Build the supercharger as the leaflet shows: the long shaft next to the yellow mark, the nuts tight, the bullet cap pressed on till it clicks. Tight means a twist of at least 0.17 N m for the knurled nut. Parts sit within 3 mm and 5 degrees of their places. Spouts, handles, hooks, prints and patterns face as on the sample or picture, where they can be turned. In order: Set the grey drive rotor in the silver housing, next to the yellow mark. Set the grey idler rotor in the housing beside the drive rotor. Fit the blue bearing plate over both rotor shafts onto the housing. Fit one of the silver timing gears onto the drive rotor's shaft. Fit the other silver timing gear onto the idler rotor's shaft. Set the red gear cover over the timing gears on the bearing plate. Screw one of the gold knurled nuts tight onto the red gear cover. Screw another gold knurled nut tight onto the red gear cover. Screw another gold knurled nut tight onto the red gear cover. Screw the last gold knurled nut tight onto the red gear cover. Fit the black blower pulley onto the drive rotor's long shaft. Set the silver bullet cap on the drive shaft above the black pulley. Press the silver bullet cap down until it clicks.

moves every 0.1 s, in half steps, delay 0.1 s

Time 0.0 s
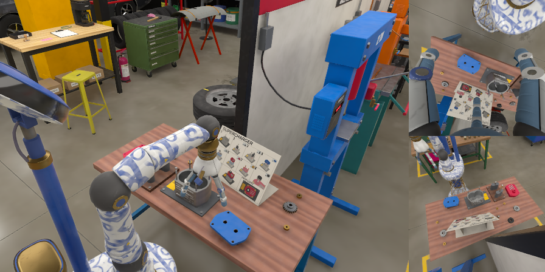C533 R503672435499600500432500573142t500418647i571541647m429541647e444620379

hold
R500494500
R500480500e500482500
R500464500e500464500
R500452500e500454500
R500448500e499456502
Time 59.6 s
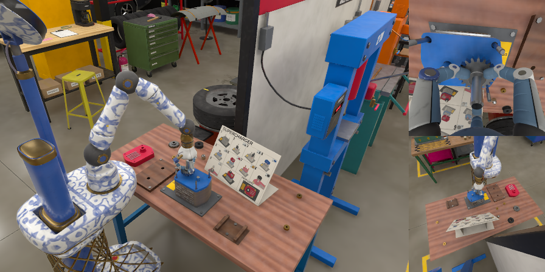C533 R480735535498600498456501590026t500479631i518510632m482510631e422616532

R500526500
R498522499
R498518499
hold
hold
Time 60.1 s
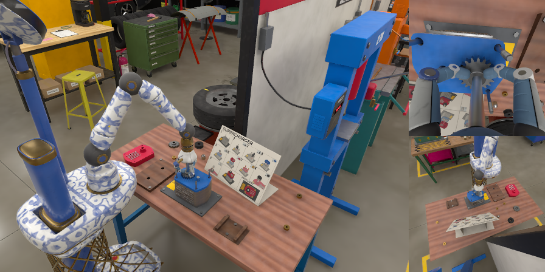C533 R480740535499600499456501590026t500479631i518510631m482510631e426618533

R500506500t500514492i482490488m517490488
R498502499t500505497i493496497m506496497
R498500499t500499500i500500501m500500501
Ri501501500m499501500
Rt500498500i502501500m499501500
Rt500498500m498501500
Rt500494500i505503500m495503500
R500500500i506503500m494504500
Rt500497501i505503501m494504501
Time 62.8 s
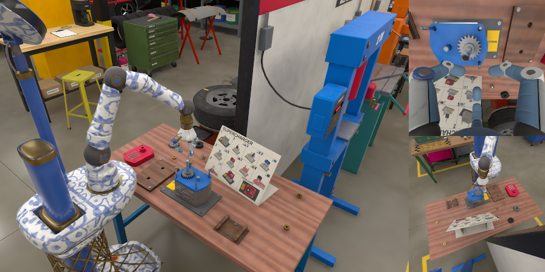C533 R480714546498600499464501593046t500469632i527515633m473516633e412610529

R489522611503512499500
R485530609503512499500
R484534607503512499500
R482536606503512499500
R479538604503512499500
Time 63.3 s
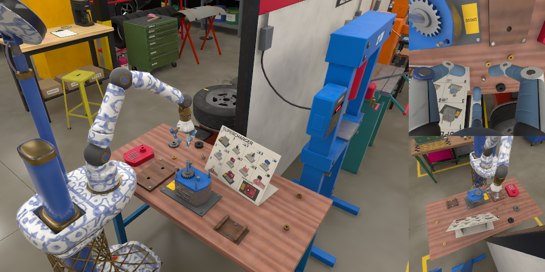C533 R476721575498600499475501597046t500469632i527516633m473516633e413617543

R477540603503512499500
R475544603501512498500e496546564
R474546600500512500500e493548562
R472546599503510499500e494550559
R471548597503512499500e494552554
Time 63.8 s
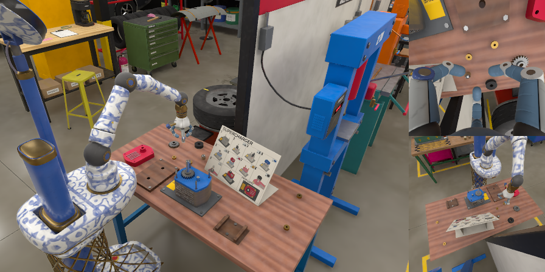C533 R469732602499600498486501599046t500469632i527516633m473516633e413628559

R469550596503512499500e492556553
R468552595503512499500e492562553
R466554594503512499500
R463556591503512499500
R464558587503512499500
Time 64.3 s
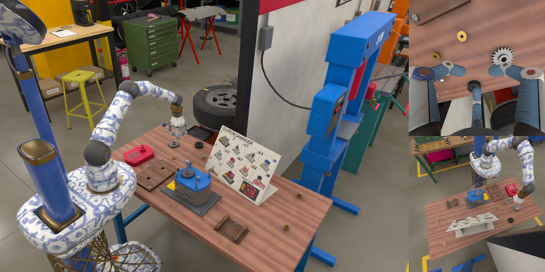C533 R460746627499600499497501600046t500469632i527516633m473516633e411644573

R466560579503512499500
R469560567503512499500
R479548543503512499500
R490532522503510499500
R499516508502506501500
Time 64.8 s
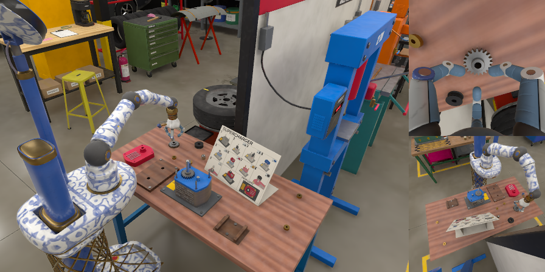C533 R452761643500600499508501600046t500469632i527516633m473516633e409663583

R501504503502502501500
hold
hold
hold
hold
R499510497
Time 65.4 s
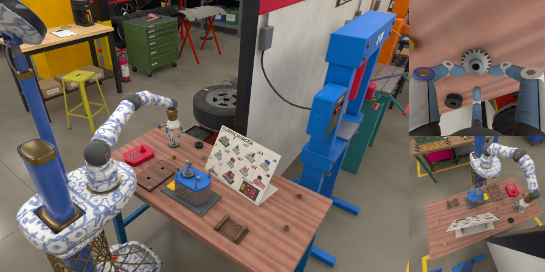C533 R452762644499600500510500600046t500469632i527516633m473516633e410665583

R497524497
R497536497
R499540497
R499532497
R499524497
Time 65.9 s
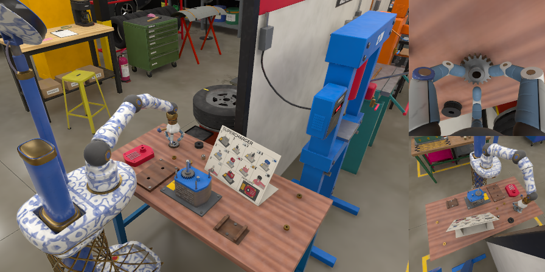C533 R451769643499600500510500600046t500469632i527516633m473516633e410668584

R500512500500500500500
R500504500
hold
Rt500501500i498499500m502498500
Rt500507500i493496500m507496500
Rt500510500i490494500m510494500
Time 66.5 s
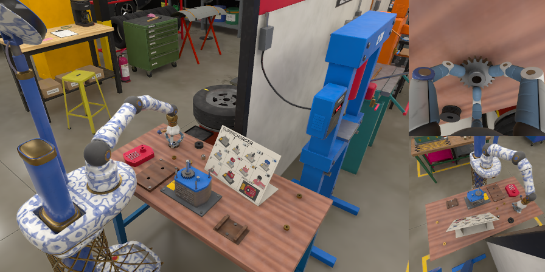C533 R451772643499600500510500600046t500469632i526516632m473516633e411670584

Rt500511500i490494500m510494500
Rt500502500i498499500m502499500
Rt500505496i491495494m509495494
Rt500512491i482490485m518490485
Rt500514491i481489485m519489485
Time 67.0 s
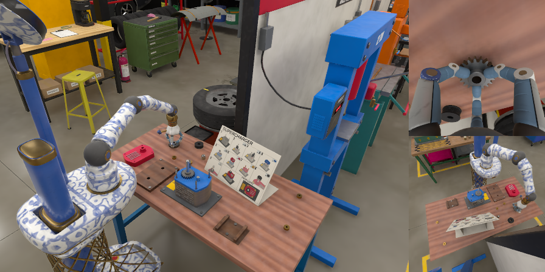C533 R451772643499600500510500600028t500478632i519511632m481511633e411670584

Rt500511493i484491488m516491488
hold
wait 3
R501496498
hold
R500496500
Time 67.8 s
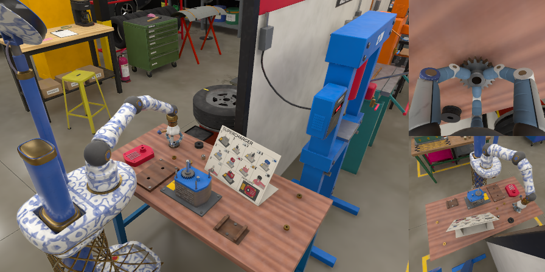C533 R451772643499600500510500600026t500479631i518511631m482510631e411670584

hold
hold
R502486496500504500500
R508472491500508500500
R523454473500512500500t500512492i483490487m517490487
R537440455500516500500e501444483
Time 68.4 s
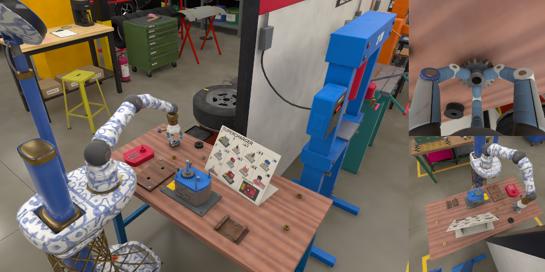C533 R452768641499600500513500599026t500479631i518511631m482510631e410668584

R548428440500518500500t500514491i481488485m519489485
R551426433500518500500t500516489i479487482m521488482
R551426428497518501500i478487480m522487481
R548428425497518501500
R547428422498518499500i478487481
